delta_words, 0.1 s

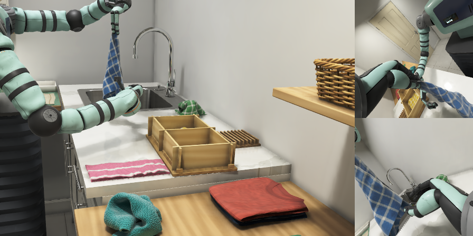R -183 293 1435, -59 8 80, 80 -8 60, 25, tips 12 20 105, 18 58 105, 3 58 105. L -232 83 1496, -2 99 -17, 9 17 98, 0, tips 12 -36 106, 18 -44 106, 4 -40 106. Base. Camera 443, 1 27 96, 100 -3 0

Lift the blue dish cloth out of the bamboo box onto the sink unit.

R left 6 down 1 away 7 close 1t501500499m500501500 L right 0t502485495i499509497m500505497 B500500500
